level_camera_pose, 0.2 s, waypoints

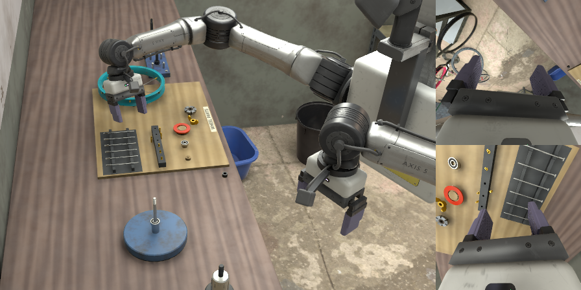R -207 876 1318, 20 95 -26, -78 0 -62, 68. L 230 690 748, 0 100 0, -64 0 77, 94. Base. Camera 1830, 3 60 80, 100 -5 0
R448719579520595474422500438068 L558673437500600500436500577094 B500500500

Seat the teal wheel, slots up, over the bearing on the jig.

R446718595514597480417500444068 L558672437
